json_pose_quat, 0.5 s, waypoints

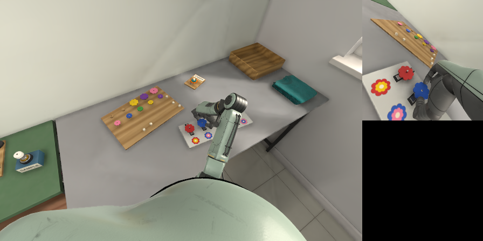R 600 130 31, 0 0 -100, 34 94 0, 26, tips 21 25 130, 22 85 131, 8 54 76, -13 52 67. Base. Head 24 54. Camera 97 30 741, 54 24 -81, 41 -91 0
{"arm": {"position": [0.600, 0.130, 0.031], "rotation": [0.001, -0.174, -0.985, 0.001], "gripper": 0.026, "thumb": [0.021, 0.025, 0.130], "index": [0.022, 0.085, 0.131], "middle": [0.008, 0.054, 0.076], "ring": [-0.013, 0.052, 0.067]}, "base": [0.000, 0.000, 0.000], "head": [0.420, 0.944]}

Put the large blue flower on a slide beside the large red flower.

{"arm": {"position": [0.601, 0.130, 0.023], "gripper": 0.011, "thumb": [0.021, 0.029, 0.128], "index": [0.023, 0.079, 0.128]}}
